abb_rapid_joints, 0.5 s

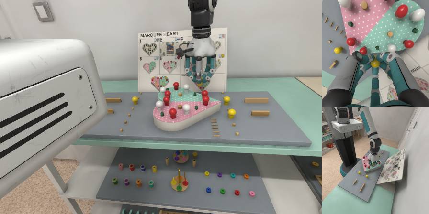R joints 7 52 87 0 41 -15, 658 -71 926, 1 -1 -100, 99 15 1, 18, tips 0 -16 145, 16 -5 145, 10 13 146, -10 14 145, -16 -5 145. Torso joints 799. Base. Camera 58 -228 1179, 75 42 -52, 45 -89 -8
MoveAbsJ [6.8,51.5,86.9,-0.3,41.2,-15.4], vmax, fine, tool0;
g_MoveTo 17.6;
Set_thumb [0.0,-16.5,145.5];
Set_index [15.5,-4.7,145.3];
Set_middle [10.2,13.4,145.7];
Set_ring [-10.3,13.7,145.3];
Set_little [-15.9,-4.9,145.5];
Set_torso [798.9];
Set_base [0.0,0.0,0.0];

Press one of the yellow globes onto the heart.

MoveAbsJ [5.8,51.4,89.2,0.6,39.2,-18.3], vmax, fine, tool0;
g_MoveTo 16.7;
Set_thumb [0.0,9.6,126.7];
Set_index [-18.4,5.4,116.4];
Set_middle [-12.2,-16.5,115.7];
Set_ring [11.6,-15.3,117.2];
Set_little [19.1,5.2,116.5];
